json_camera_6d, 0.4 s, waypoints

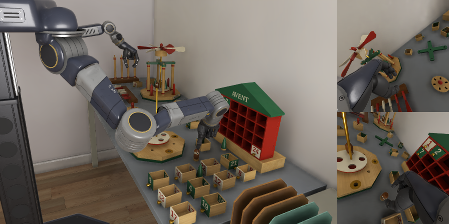R 122 120 1035, -21 90 38, 24 -33 91, 23, tips 15 20 125, 15 73 125, 6 43 74, -10 40 66, -21 39 59. L -218 -270 1520, -4 93 37, -90 13 -41, 26, tips 15 -26 125, 24 -67 125, 7 -67 125, -10 -40 66, -21 -39 59. Base. Camera 568, 4 -93 -37
{"right": {"position": [0.122, 0.120, 1.035], "rotation": [-0.949, -0.281, 0.144, 0.236, -0.328, 0.915], "gripper": 0.023, "thumb": [0.015, 0.020, 0.125], "index": [0.015, 0.073, 0.125], "middle": [0.006, 0.043, 0.074], "ring": [-0.010, 0.040, 0.066], "little": [-0.021, 0.039, 0.059]}, "left": {"position": [-0.218, -0.270, 1.520], "rotation": [0.431, 0.348, -0.833, -0.901, 0.127, -0.414], "gripper": 0.026, "thumb": [0.015, -0.026, 0.125], "index": [0.024, -0.067, 0.125], "middle": [0.007, -0.067, 0.125], "ring": [-0.010, -0.040, 0.066], "little": [-0.021, -0.039, 0.059]}, "base": [0.000, 0.000, 0.000]}

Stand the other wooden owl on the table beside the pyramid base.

{"right": {"position": [0.128, 0.125, 1.024], "rotation": [-0.733, -0.562, 0.384, 0.599, -0.266, 0.755], "gripper": 0.024, "thumb": [0.015, 0.020, 0.125], "index": [0.014, 0.073, 0.125], "middle": [0.006, 0.044, 0.074], "ring": [-0.010, 0.040, 0.066], "little": [-0.021, 0.039, 0.060]}, "left": {"position": [-0.218, -0.270, 1.519], "rotation": [0.431, 0.347, -0.833, -0.901, 0.128, -0.414], "gripper": 0.026, "thumb": [0.015, -0.026, 0.125], "index": [0.024, -0.068, 0.125], "middle": [0.007, -0.067, 0.125], "ring": [-0.010, -0.041, 0.065], "little": [-0.021, -0.039, 0.059]}, "base": [0.000, 0.000, 0.000]}
